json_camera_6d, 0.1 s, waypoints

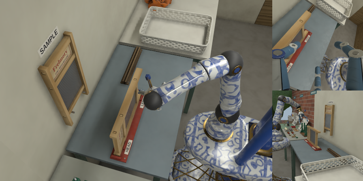R 91 17 1154, 11 -8 99, 97 22 -9, 104, tips 0 -60 147, 51 30 147, -52 30 147. Base. Camera 1291, -1 -60 -80
{"arm": {"position": [0.091, 0.017, 1.154], "rotation": [0.208, -0.973, -0.104, 0.972, 0.217, -0.089], "gripper": 0.104, "thumb": [0.000, -0.060, 0.147], "index": [0.051, 0.030, 0.147], "middle": [-0.052, 0.030, 0.147]}, "base": [0.000, 0.000, 0.000]}

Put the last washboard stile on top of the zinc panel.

{"arm": {"position": [0.123, 0.016, 1.138], "rotation": [0.202, -0.975, -0.097, 0.972, 0.211, -0.098], "gripper": 0.104, "thumb": [0.000, -0.061, 0.146], "index": [0.052, 0.030, 0.147], "middle": [-0.052, 0.030, 0.146]}, "base": [0.000, 0.000, 0.000]}
